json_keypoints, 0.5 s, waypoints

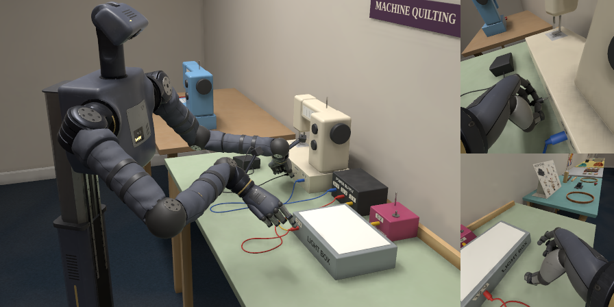R 559 -11 161, 42 46 -79, 74 -67 0, 48, tips 15 4 124, 15 89 125, 6 43 74, -10 40 66, -21 39 59. L 476 587 30, 34 24 -91, 57 -82 0, 1, tips 18 -35 106, 19 -56 108, 7 -45 62, -10 -43 56, -22 -42 51. Base. Camera 789 -1372 894, -26 90 -36, 96 27 -1
{"right": {"points": [509.5, -66.0, 255.2, 534.3, 11.7, 160.9, 584.4, -33.8, 160.8], "thumb": [15.0, 3.5, 123.6], "index": [15.1, 89.4, 124.7], "middle": [6.5, 43.1, 74.0], "ring": [-10.0, 40.2, 65.6], "little": [-21.3, 38.8, 59.2]}, "left": {"points": [434.9, 558.1, 139.0, 482.2, 578.5, 30.1, 470.3, 595.6, 30.2], "thumb": [18.3, -34.7, 105.7], "index": [18.6, -56.1, 107.6], "middle": [6.7, -44.9, 62.0], "ring": [-10.1, -42.8, 55.6], "little": [-21.8, -42.0, 50.6]}, "base": [0.0, 0.0, 0.000]}

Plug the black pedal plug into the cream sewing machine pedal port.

{"right": {"points": [509.8, -66.0, 255.0, 534.5, 11.8, 160.7, 584.6, -33.8, 160.6], "thumb": [15.0, 3.5, 123.5], "index": [14.5, 89.4, 125.0], "middle": [6.5, 43.5, 73.4], "ring": [-10.0, 40.1, 65.7], "little": [-21.3, 39.1, 59.1]}, "left": {"points": [442.4, 562.3, 138.9, 489.5, 583.1, 30.0, 478.0, 599.6, 30.1], "thumb": [19.1, -41.9, 101.6], "index": [19.6, -48.2, 103.4], "middle": [6.7, -45.0, 61.9], "ring": [-10.2, -43.0, 55.2], "little": [-21.4, -41.9, 50.9]}, "base": [0.1, 0.0, 0.001]}
